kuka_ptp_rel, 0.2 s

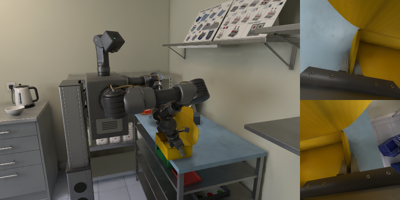R joints 96 1 -127 120 -68 -34 31, 456 -96 881, 43 -3 -90, -5 -100 1, 6. L joints 90 16 -121 119 -66 -37 9, 469 141 868, 39 -1 -92, -5 -100 -1, 10. Torso joints 777. Base. Camera -37 -1055 1479, 29 92 -25, 95 -30 -1

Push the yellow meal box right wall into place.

R: PTP_REL {A1 0.01, A2 0.02, A3 -0.01, A4 0.07, A5 -0.01, A6 -0.04, A7 0.05}
R: GRIP(0.0)
L: PTP_REL {A1 0.02, A2 -0.07, A3 -0.01, A4 0.03, A5 -0.08, A6 0.00, A7 0.13}
L: GRIP(24.4)
